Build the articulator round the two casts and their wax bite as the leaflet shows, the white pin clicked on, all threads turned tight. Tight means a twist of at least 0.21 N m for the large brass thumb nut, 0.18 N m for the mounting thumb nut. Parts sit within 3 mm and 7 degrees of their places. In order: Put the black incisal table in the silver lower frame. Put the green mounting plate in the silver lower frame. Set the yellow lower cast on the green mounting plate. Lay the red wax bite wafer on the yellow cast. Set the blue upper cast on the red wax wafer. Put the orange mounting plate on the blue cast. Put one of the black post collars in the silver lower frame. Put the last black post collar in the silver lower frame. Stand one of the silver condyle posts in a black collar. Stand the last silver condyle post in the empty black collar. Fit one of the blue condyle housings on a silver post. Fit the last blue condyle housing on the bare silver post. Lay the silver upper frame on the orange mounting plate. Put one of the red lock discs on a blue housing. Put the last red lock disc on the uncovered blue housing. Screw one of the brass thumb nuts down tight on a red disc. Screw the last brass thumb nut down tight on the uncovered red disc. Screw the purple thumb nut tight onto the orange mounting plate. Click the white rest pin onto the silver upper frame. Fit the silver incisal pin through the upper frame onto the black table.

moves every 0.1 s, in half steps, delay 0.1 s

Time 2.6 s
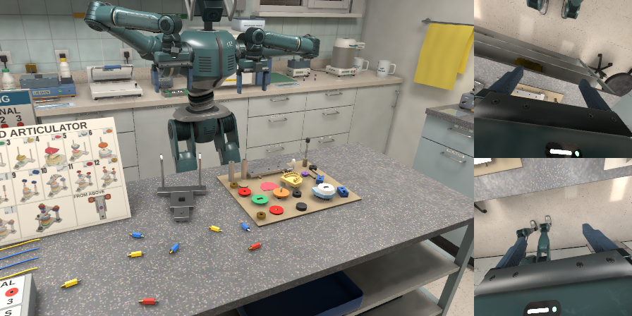C525 R445575554500600499414500450110e377519583 L517587602501600499587500550110e580547642

hold
R500494500 L500494500
R500480500e500482500 L500480500e500482500
R500464500e500464500 L500464500e500464500
R500456500e500454500 L500456500e500456500
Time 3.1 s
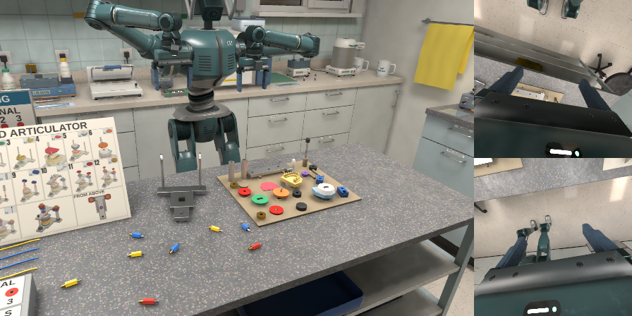C525 R446572554500600499414499450110e377518583 L517584602501600499587500550110e580545642

R500462500e500458500 L500462500e500460500
R500472500e500468498 L500472500e500470500
hold
hold
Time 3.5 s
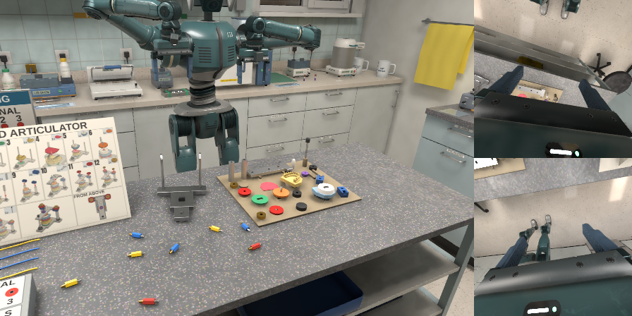C525 R445565554500600499414499450110e377509583 L517576602501600499587500550110e580537642

hold
hold
hold
B500500499
B502499493
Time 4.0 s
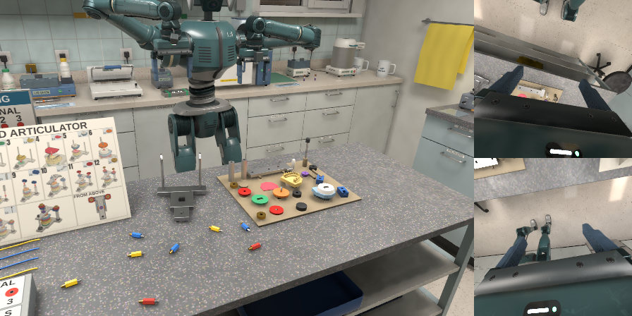C525 R445565554500600499414500450110e377509583 L517576602501600499587500550110e580537642

B506498484
B511497473
B514496463
B517494453
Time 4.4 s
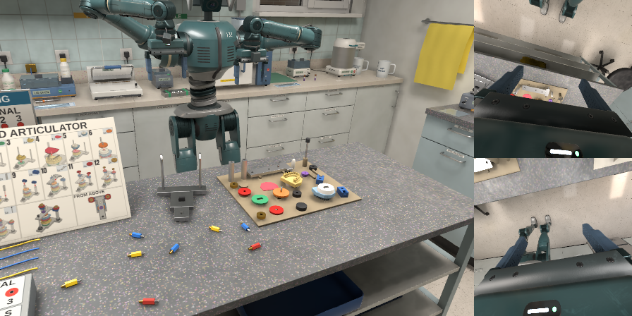C525 R438565552500600499410499456110e371509586 L513576595500600499590500543110e578537630

B520492445
B523491437
B525491432
B527490426
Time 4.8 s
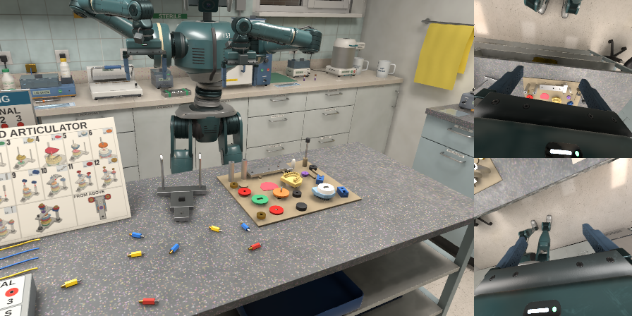C525 R421565549500600499404500471110e362509591 L502576580500600499596500529110e573537609

B528490422
B530489419
B530489418
B530488419
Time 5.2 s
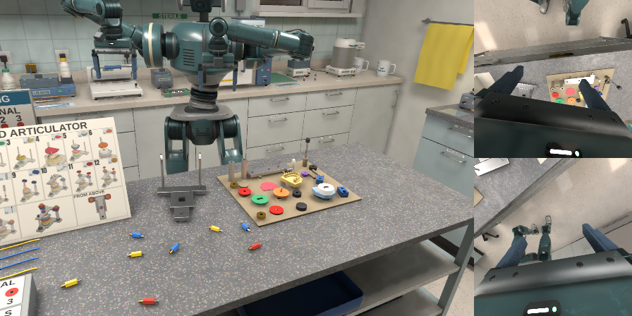C525 R395565549500600499400500493110e348509604 L481576561500600499600500506110e557537573

B529489419
B528489423
B526490427
B524491433
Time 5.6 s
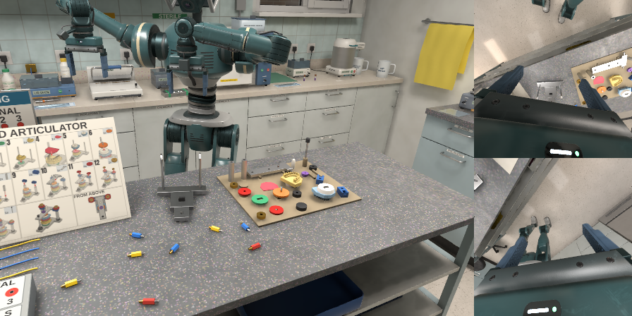C525 R370565556500600500401500517110e336509620 L456576547500600499598500483110e533537541

B522492439
B519493448
B517494456
B513496465
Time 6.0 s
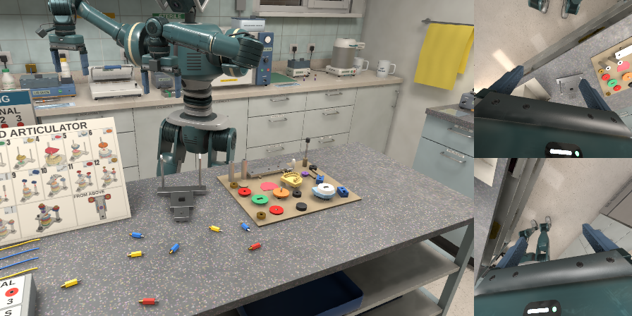C525 R352565564500600500406500533110e330509634 L436576541500600499594500466110e509537520

B509497475
B505499486
hold
hold
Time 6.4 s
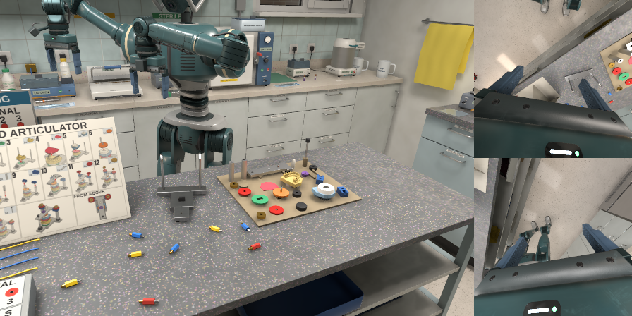C525 R346565568500600500408500539110e329509641 L428576539500600499592500460110e498537513

hold
hold
hold
L528512476500492500460
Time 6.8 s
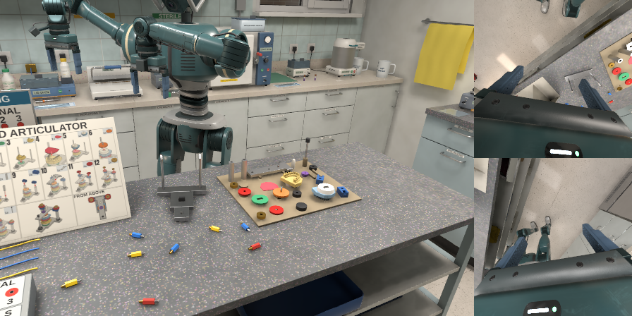C525 R347565568499600500408499539110e329509641 L428576539500600499592500460110e498537513

L561524449500484500460
L586534430500480500460
L597540426500478500460
L603540425500476498460
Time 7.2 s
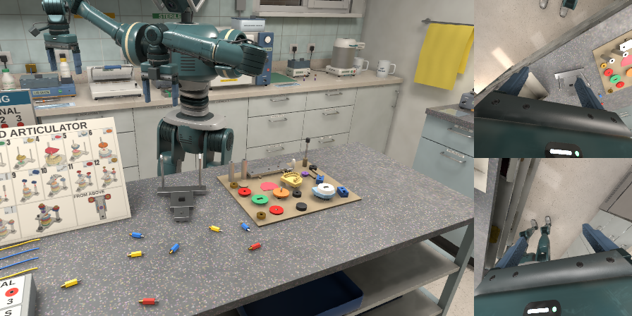C525 R347565568499600500408500539110e329509641 L441582528499600499596500471087e511541513

L604540427500474498467
L606540430500474498500
L610540432500474500500e597514552
L611538434498474500500e592508557
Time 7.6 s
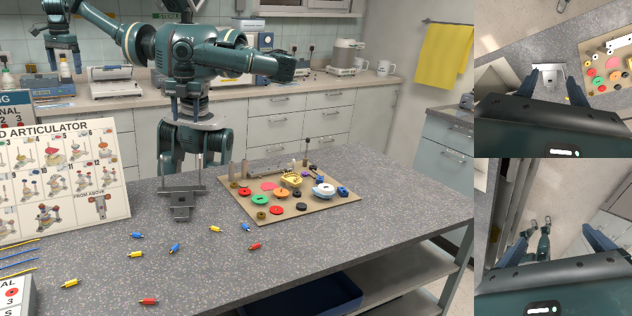C525 R347565568499600500408500539110e329509641 L464590513500600500599500489051e535547520

L611538438498474498500
L612540443500474498500
L614540445500476500500
L618540448500476500500
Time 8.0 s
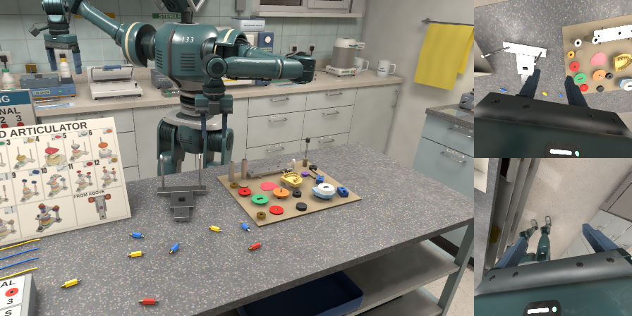C525 R347565568499600500408500539110e329509641 L487599500500600500600500508049e553550532

L619540450498474498500
L619538454498474498500
L620538456500474498500
L622538460500474500500
